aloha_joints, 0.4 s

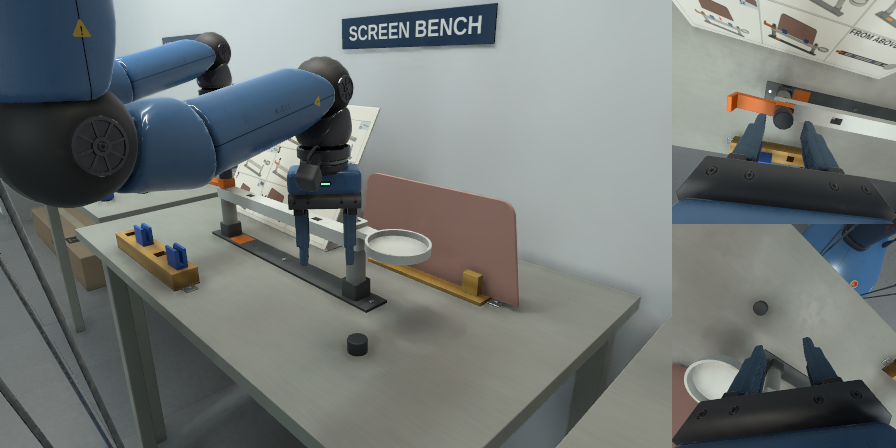R joints -3 -9 109 0 -100 -35, 377 -198 125, 0 0 -100, -62 79 0, 52. L joints 2 20 83 0 -103 170, 554 234 176, 0 0 -100, -14 -99 0, 50. Torso joints 832. Base. Camera -95 -592 387, 74 59 -33, 62 -79 -2
[0.039, 0.343, 1.445, -0.001, -1.790, 2.961, 0.53, -0.059, -0.161, 1.901, 0.001, -1.740, -0.607, 0.55, 0.832, 0.000, 0.000, 0.000]

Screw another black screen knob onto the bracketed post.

[0.038, 0.343, 1.443, -0.001, -1.789, 2.961, 0.53, 0.138, -0.197, 1.827, -0.004, -1.632, -1.382, 0.55, 0.832, 0.000, 0.000, 0.000]
